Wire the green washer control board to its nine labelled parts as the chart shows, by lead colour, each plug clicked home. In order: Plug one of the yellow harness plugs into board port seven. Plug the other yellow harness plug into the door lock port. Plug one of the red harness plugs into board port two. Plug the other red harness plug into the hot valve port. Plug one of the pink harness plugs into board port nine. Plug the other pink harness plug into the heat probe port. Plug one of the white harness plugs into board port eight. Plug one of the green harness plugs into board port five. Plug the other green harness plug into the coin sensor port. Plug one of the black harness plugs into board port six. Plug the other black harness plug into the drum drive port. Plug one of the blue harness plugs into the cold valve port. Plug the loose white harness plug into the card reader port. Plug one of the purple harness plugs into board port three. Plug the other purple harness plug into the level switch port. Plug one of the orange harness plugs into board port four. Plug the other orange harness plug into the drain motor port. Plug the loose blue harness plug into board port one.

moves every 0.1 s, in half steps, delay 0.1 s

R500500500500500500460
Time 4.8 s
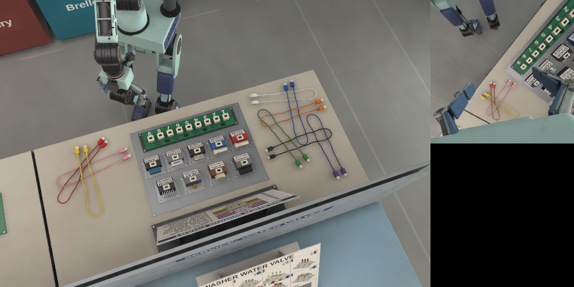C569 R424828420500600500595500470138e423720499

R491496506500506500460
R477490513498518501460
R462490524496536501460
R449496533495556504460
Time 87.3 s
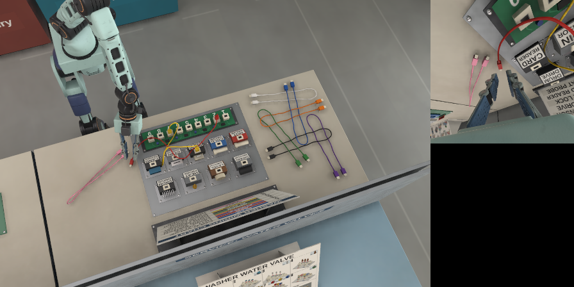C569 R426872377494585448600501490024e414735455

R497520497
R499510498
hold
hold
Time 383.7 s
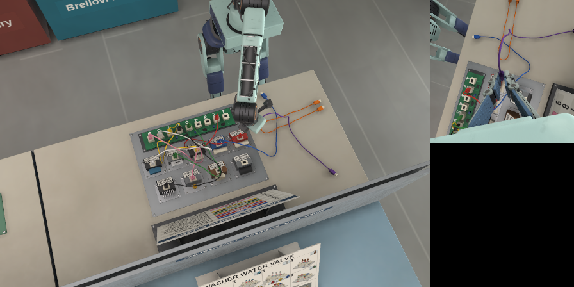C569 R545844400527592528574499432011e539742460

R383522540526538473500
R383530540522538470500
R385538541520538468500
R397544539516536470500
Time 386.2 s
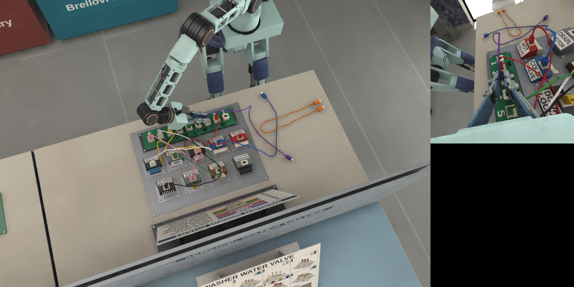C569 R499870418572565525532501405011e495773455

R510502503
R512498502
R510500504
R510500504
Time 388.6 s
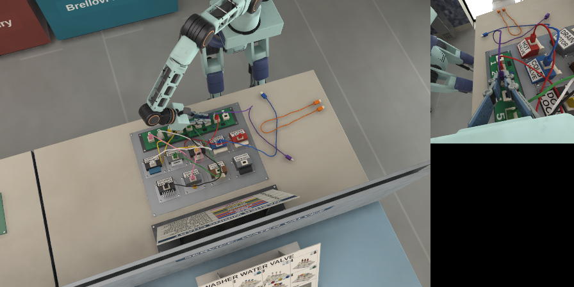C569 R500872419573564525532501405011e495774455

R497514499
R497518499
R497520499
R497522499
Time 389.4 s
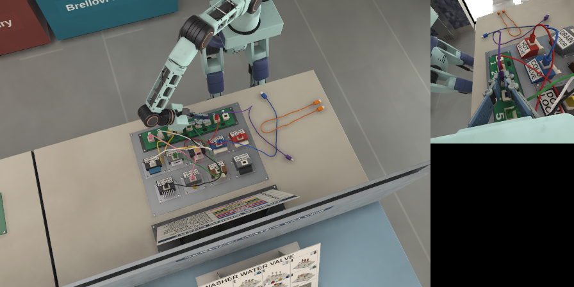C569 R500873418573563525532501405011e494775454

hold
R501500502500500500500
R499500503
R499500503499500503500
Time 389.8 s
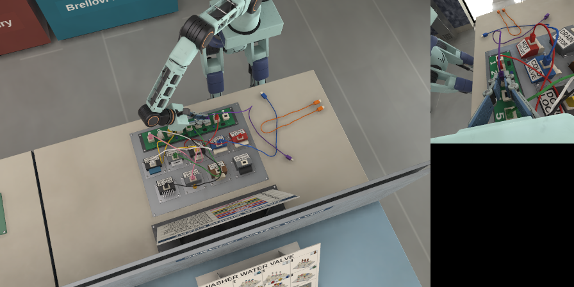C569 R500873419573564525532501405011e494775454

hold
R499500498501500502500
R500500496
hold
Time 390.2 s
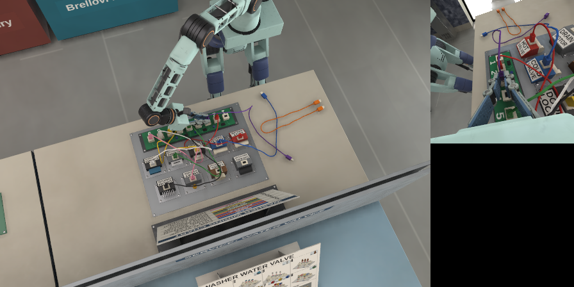C569 R500873418572565525531501405011e495774455

hold
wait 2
R500502500
R499502503
R499504503
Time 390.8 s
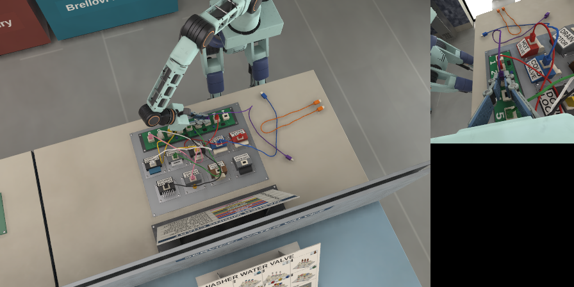C569 R500873418572565525532501405011e495774454

R499508503
R499510503
R499512503
R499512503
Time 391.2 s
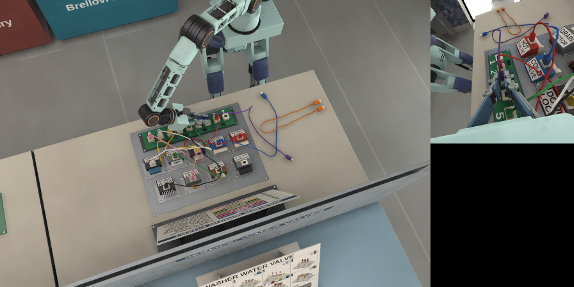C569 R500873419573564524531500405011e494775455

R499514503
R499514503
R499516503
R499518503
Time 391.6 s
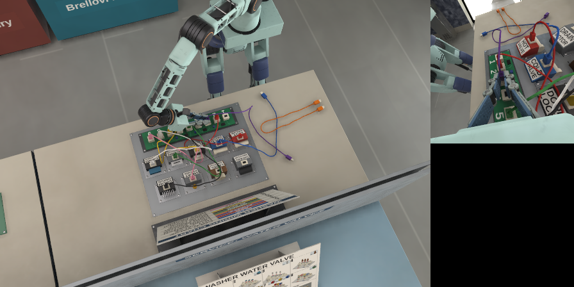C569 R500874419573564524531500405011e494776454

R501518502
R499516503
R499520503
R499522503
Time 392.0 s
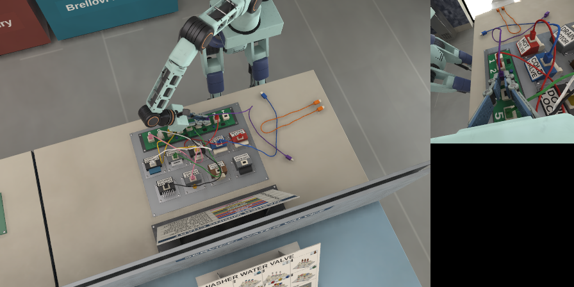C569 R500875419573564524531500405011e494777454

R499526503
R499502498500500500500
R500502500501500502500
hold
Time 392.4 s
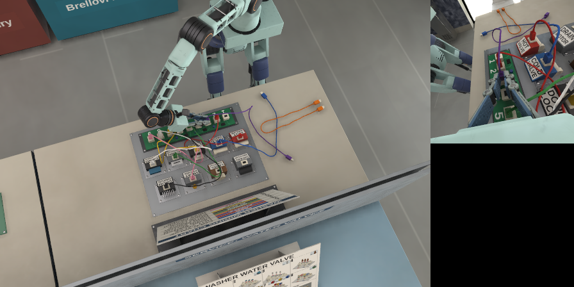C569 R500875418574563524531500405011e493777454

hold
hold
hold
R500502500501500502513
R501502502
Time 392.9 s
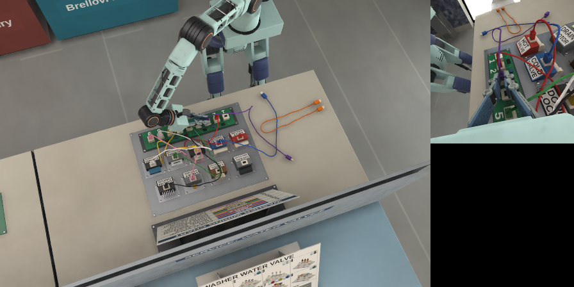C569 R500875418573564524531500405011e494776454

R501502502501500502500
hold
hold
R490492497
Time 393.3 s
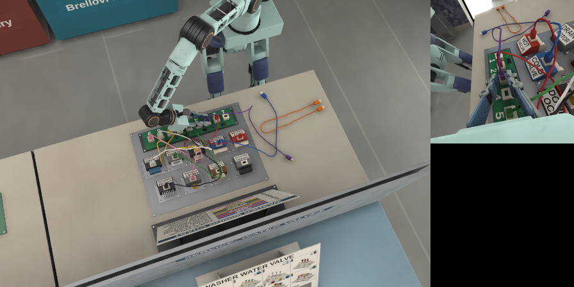C569 R500875419572564524531501405024e494776454

R476478493
R458458487
R447440480
R464422474498490505500
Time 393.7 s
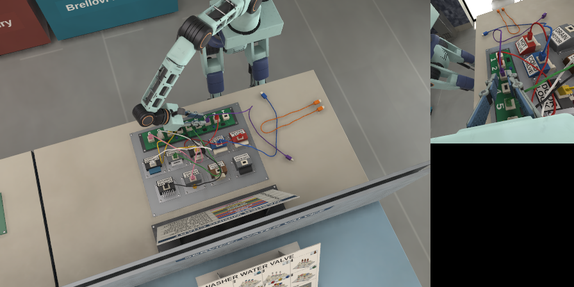C569 R493869417572565525531501405024e493777455

R498408468495476515500
R545414463487460527500
R586436462479444534500
R609458465474434536500
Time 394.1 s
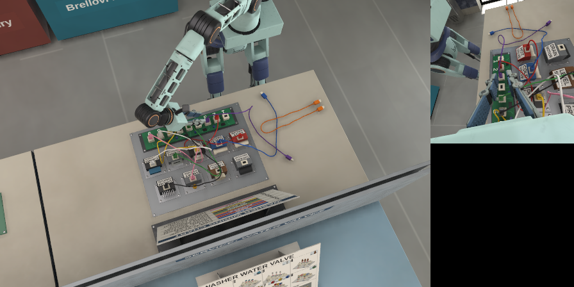C569 R496851409556576533551500414024e500769454

R616472467469432536500
R617478469465432531500
R617484469461432526500
R615494469457432521500
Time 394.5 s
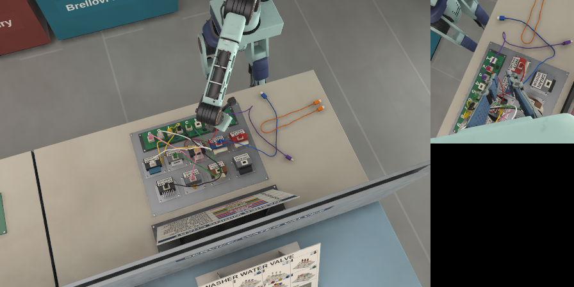C569 R521845402517594531587501450024e528747457

R614500472455432516500
R610504473454432508500
R609510472451432500500
R605518471450432494500
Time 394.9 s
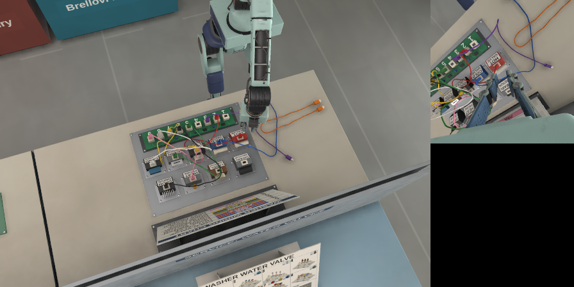C569 R546845396499600500600501500024e543734471

R603526472452432489500
R597534472457434483500
R588542472459438478500
R577552472464442475500
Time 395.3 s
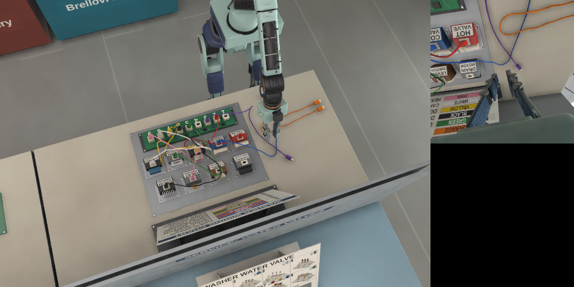C569 R568851390516594470587501549024e543729478

R567560473470446473500
R556562473476456473500
R542562477482466477500
R530562484489478483500
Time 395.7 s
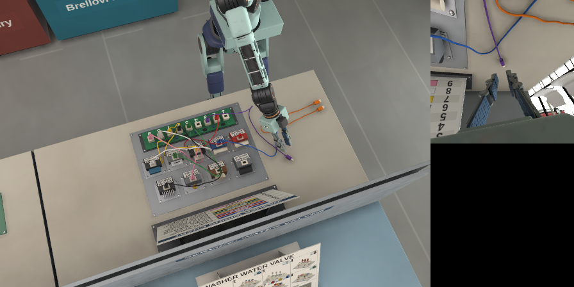C569 R583865385544582463563501578024e521742465

R517558489494490490500
R506548493498496494500
R503536497
R499520498
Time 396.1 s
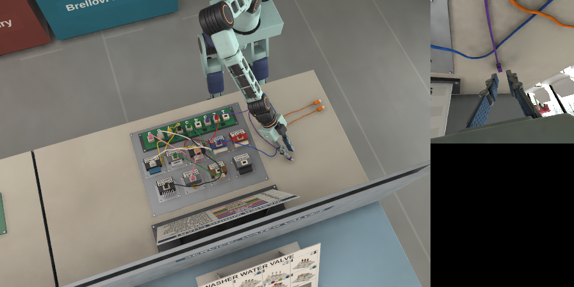C569 R587876383552578464556501583024e510758455

R500508500
hold
hold
hold
R501500497
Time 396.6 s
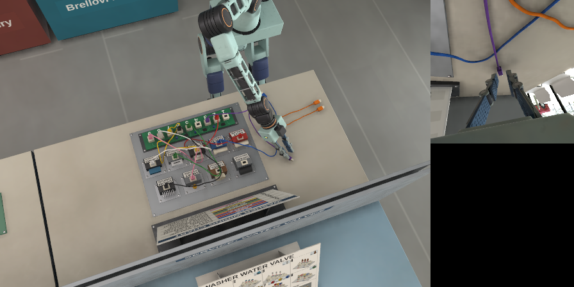C569 R587878383552578464556501583024e509760454

R503502492500502500500
R505504491
R507504491499504498500
R505502491
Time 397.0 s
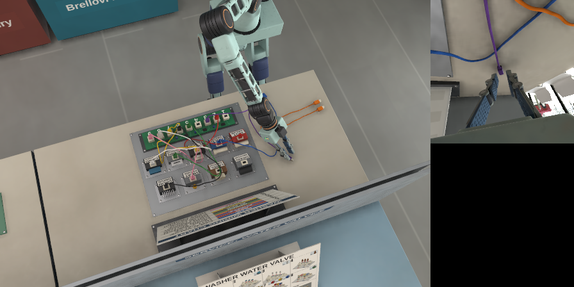C569 R588878382552577463557500582024e510761453

R505502491500502500500
R505504491500502500500
R502508495
R500512500
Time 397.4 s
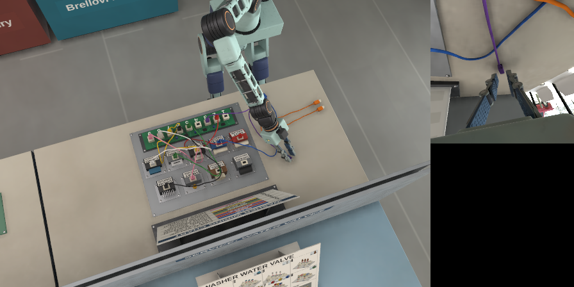C569 R589879380551577462559500581024e511762452

R500512500
R500512500
R500510500
R500510500
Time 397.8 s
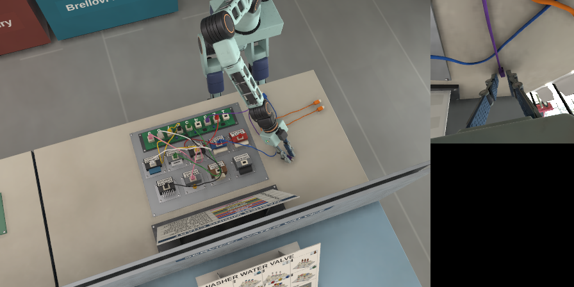C569 R589882380551577462559500581024e511764451

R500508500
R500508500
R500508500
R500500500
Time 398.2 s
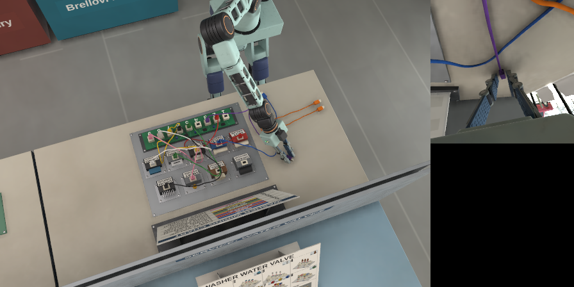C569 R589883380551577462559501581024e511765450

hold
hold
hold
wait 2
R495500504
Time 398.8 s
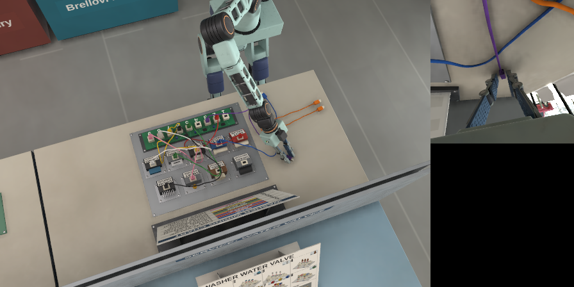C569 R588883380551577462559500581024e511765450

R490500508
hold
R496500501500500500476
hold
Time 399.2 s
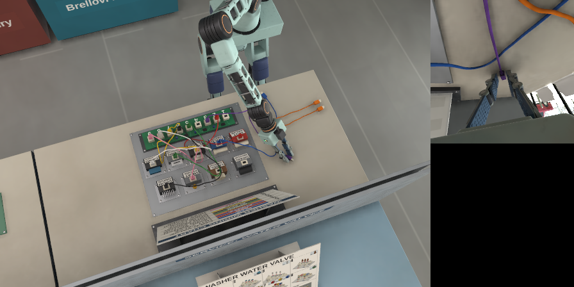C569 R587883381551577462559500581024e510765451

hold
hold
hold
hold
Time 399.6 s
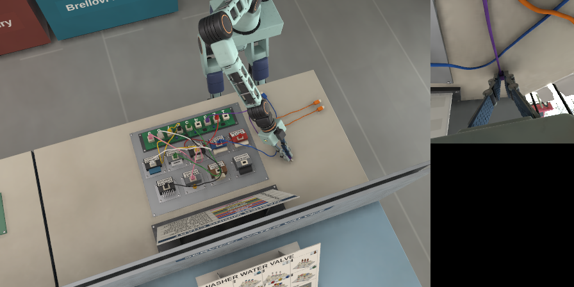C569 R587883381551577462559500581011e509765451

R500496500
R500478500
R498456501
R493428499503500501500
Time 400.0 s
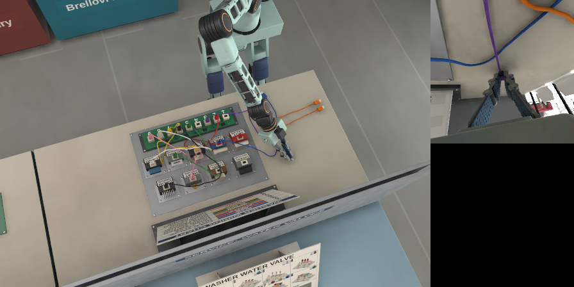C569 R587879381551577462559500581011e509763452

R488408496503498503500
R480392493506492510500
R470384490511486517500
R460384486519480525500
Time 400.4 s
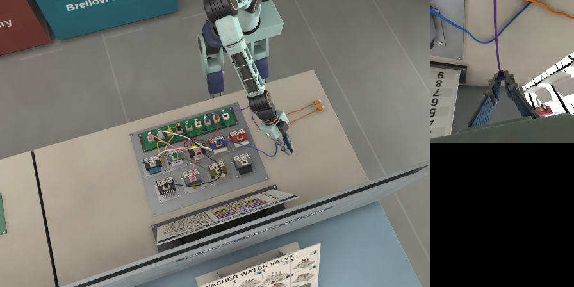C569 R583859380548581466556501583011e513749461

R447388480521476532500
R432400475521472543500
R421414475522468549500
R410434473521464558500
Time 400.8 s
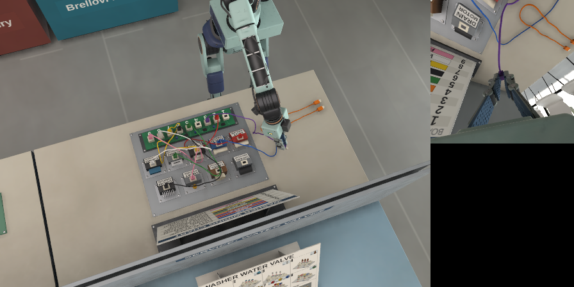C569 R571835376529595487540501592011e525740466

R401452473520460565500
R395474473515458571500
R393498474510458574500
R390522477504456576500
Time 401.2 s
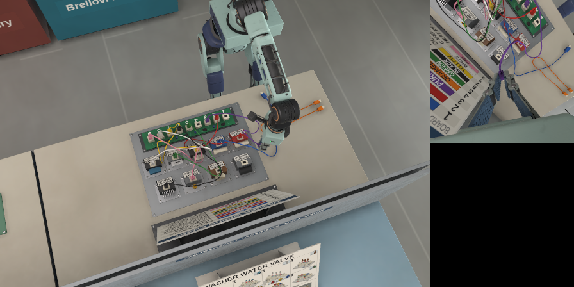C569 R549826371484599501511501599011e537748455

R395544479499458574500
R403568483493460569500
R412586485490462562500
R434592492490470545500
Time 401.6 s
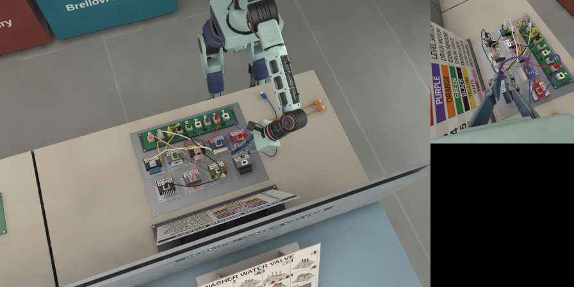C569 R528837366438577488481500598011e547750453

R457590495492480529500e518530480
R475578497495488515500e507534476
R487566499499494507500
R494546500
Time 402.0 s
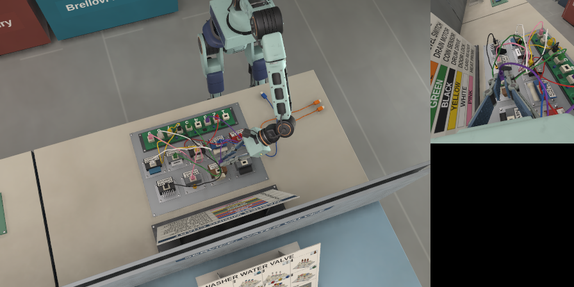C569 R519854365426563476469500595011e551756450

R497530499
R497514499
hold
hold
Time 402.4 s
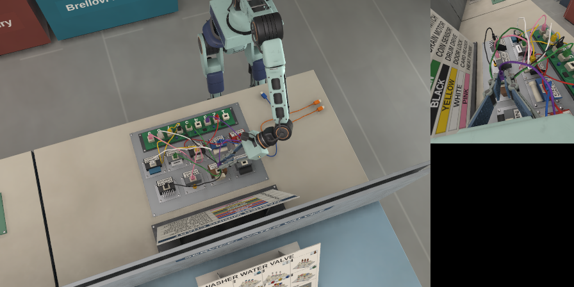C569 R519860365426563475468500595011e552759447

R501500502
R500502500
R500508496
R501512493499500498500
R503516490
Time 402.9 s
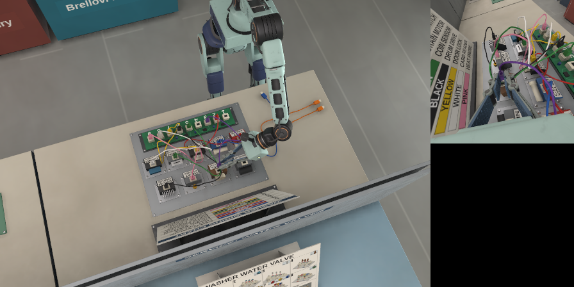C569 R519861365426563476468500595011e552760447

R503514490
hold
hold
hold
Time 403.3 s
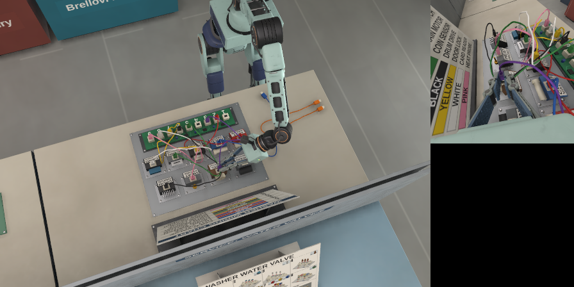C569 R519863363427563475468500595011e552762446

hold
R499500498
R495500498
R490500497
R490500496
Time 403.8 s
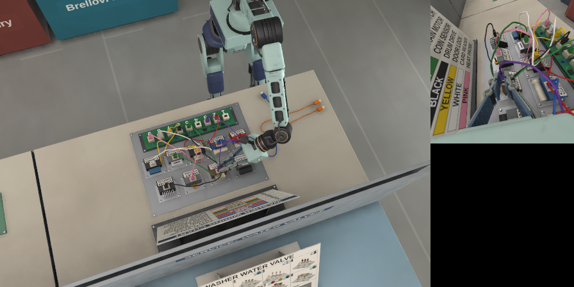C569 R519863363427564475468500595011e552762446

R490500496502502499500
R492502497
R497506499
R502506499
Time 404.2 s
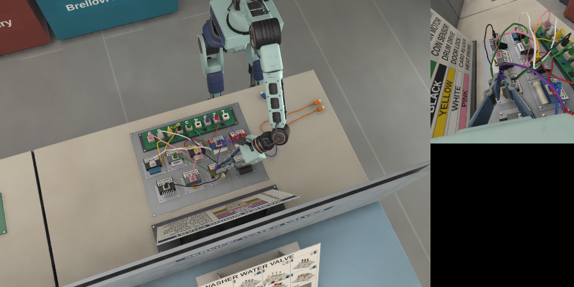C569 R516863362427564477469499595011e551763445

R502506499
hold
R500504500
hold
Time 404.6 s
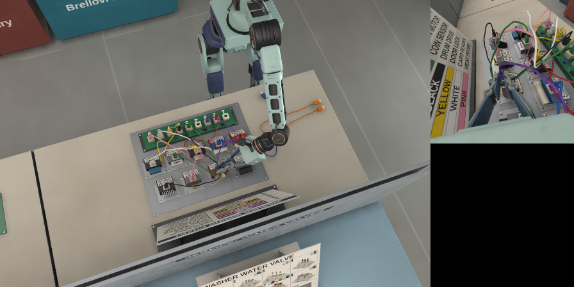C569 R517864362427564477469500595011e551764445

R500504500
hold
R500502500
R500502500
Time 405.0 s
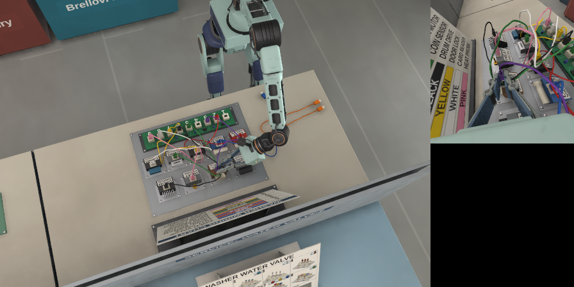C569 R517865362427564476469500595011e551764444

R500504500
R500504500
R500500500
hold
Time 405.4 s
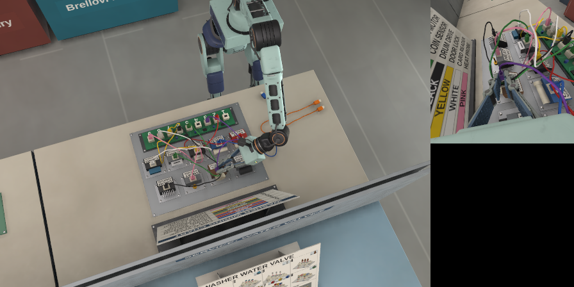C569 R517865362427564476469500595011e551765444

hold
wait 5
R500498500
R503498501
R508498503
